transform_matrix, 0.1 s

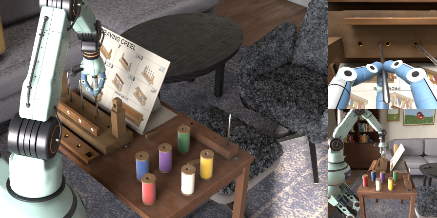R 377 299 172, 0 0 -100, 49 87 1, 3, tips 0 -7 146, 8 5 148, -9 6 148. Base. Camera -518 -1058 1229, 55 60 -58, 74 -68 0
matrix: -0.874 0.485 0.003 0.377 0.485 0.874 0.004 0.299 0.000 0.005 -1.000 0.172; gripper: 0.003; thumb: 0.000 -0.007 0.146; index: 0.008 0.005 0.148; middle: -0.009 0.006 0.148
base: 0.000 0.000 0.000

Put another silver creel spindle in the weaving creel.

matrix: -0.875 0.485 0.003 0.378 0.485 0.875 0.004 0.310 0.000 0.005 -1.000 0.167; gripper: 0.000; thumb: 0.000 -0.003 0.144; index: -0.005 0.001 0.141; middle: 0.002 0.003 0.142
